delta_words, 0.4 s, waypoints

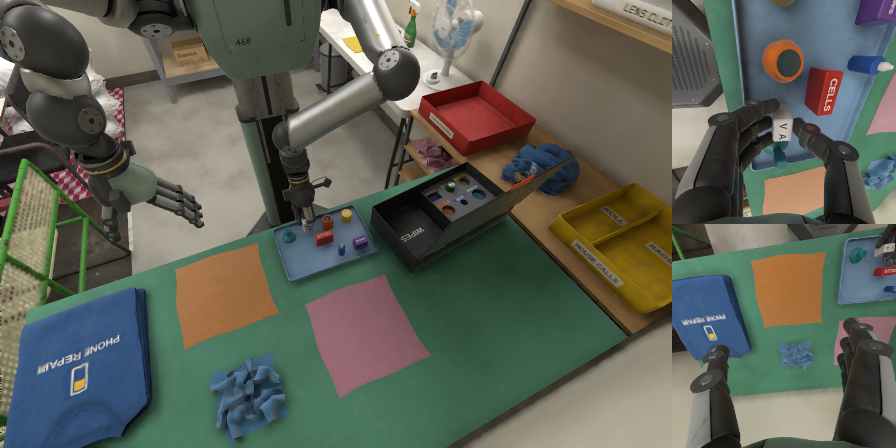R -341 465 342, 0 100 0, 93 0 36, 126, tips 0 -75 145, 23 74 147, 0 74 147, -23 74 147. L -87 768 571, 11 96 -27, 34 -29 -89, 19, tips 0 16 144, 23 -14 146, 0 -20 147, -23 -16 146. Base. Camera 820, 0 81 59, 100 0 0

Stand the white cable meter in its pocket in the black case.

R right 0 L right 25 up 63 away 9 tipaway 0 close 15t500496498i500500500m500508497r500501499 B500500500
